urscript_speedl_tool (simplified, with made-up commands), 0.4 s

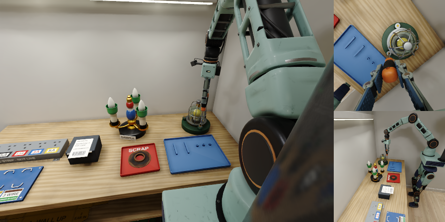R 202 350 726, 0 100 0, 32 0 95, 31. Base. Camera 580, 1 51 86, 100 -2 0

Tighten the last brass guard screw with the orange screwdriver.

speedl(in_tool([-0.003, 0.000, 0.003, 0.01, 0.00, 2.20]), a=5)
rq_move(254)
set_base([0.000, 0.000, 0.000])
